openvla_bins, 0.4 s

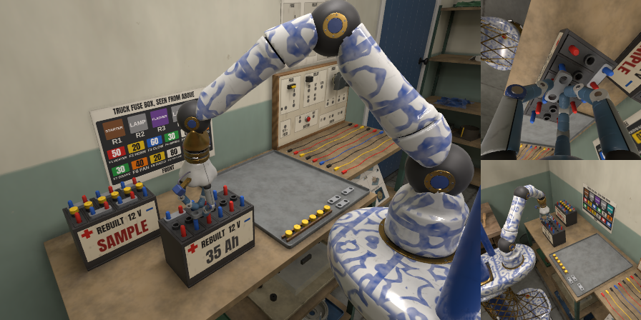R -104 123 782, -1 86 51, -63 -40 66, 15, tips 0 -22 147, 6 11 143, -7 11 143. Base. Camera 666, -4 -89 -45

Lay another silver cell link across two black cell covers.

126 129 127 129 128 129 0 128 128 128 128 128 128 128 128 128 128 128 128
